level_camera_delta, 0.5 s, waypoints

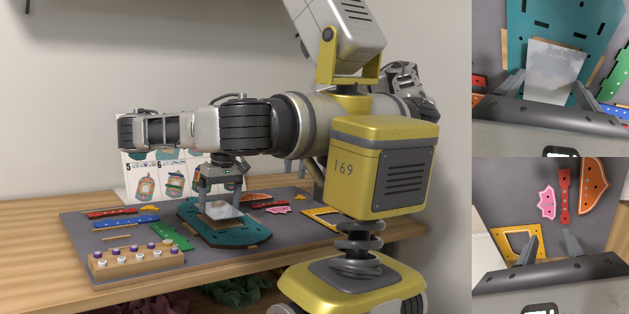R 207 372 1327, 0 100 0, -60 0 80, 49. L -14 443 1180, 0 100 0, -86 0 -51, 95. Base. Camera 509, 2 25 97, 100 -7 0

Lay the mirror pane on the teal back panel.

R500500500 L501524500500501499494 B500500500
